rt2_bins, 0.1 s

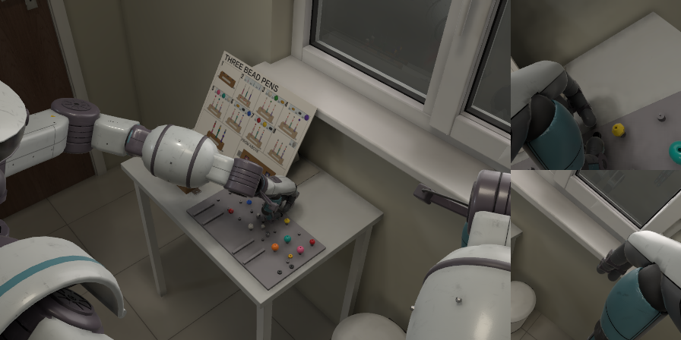R 594 -582 1175, -1 0 -100, 100 0 -1, 119, tips 21 -14 152, 30 130 154, 6 130 155. L 817 -44 732, 5 0 -100, -100 5 -5, 7, tips 24 -39 133, 26 -77 135, 9 -54 92. Base. Camera -16 -640 1823, 57 47 -67, 64 -77 0

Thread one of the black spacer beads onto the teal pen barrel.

0 128 128 128 128 128 128 0 128 128 128 128 128 128 128 128 128 128 128 127 128 128 128 241 128 128 128 128 128 128 128 128 128 128 128 128
